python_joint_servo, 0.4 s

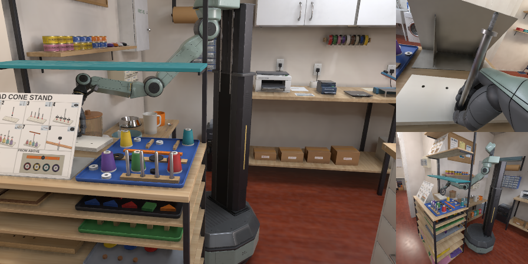R joints 21 40 62 38 -83 -30, 755 -93 903, -11 35 -93, 95 31 0, 20, tips 20 37 148, 31 76 150, 8 75 149, -13 49 79. Torso joints 647. Base. Camera 1096 1293 1327, -57 -76 -31, -80 60 0
arm.servo_j([0.369, 0.697, 1.087, 0.660, -1.448, -0.521])
arm.gripper.move(0.020)
arm.move_thumb(0.020, 0.037, 0.148)
arm.move_index(0.031, 0.076, 0.150)
arm.move_middle(0.008, 0.075, 0.149)
arm.move_ring(-0.013, 0.049, 0.079)
torso.move(0.647)
base.move(0.000, 0.000, 0.000)

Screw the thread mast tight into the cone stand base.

arm.servo_j([0.350, 0.590, 1.279, 0.554, -1.379, -0.254])
arm.gripper.move(0.003)
arm.move_thumb(0.021, 0.049, 0.145)
arm.move_index(0.030, 0.067, 0.148)
arm.move_middle(0.008, 0.069, 0.147)
arm.move_ring(-0.013, 0.049, 0.075)
